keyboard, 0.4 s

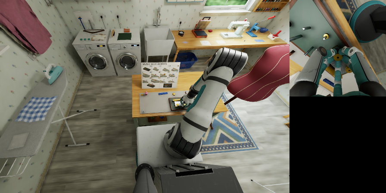R 409 869 463, 0 100 0, -100 0 -8, 20, tips 0 -18 147, 17 -6 147, 11 15 146, -10 15 147, -17 -5 147. Base. Camera 941, 1 84 54, 100 -1 0

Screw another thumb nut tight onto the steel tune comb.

> e45 x15 ring -1 1 0
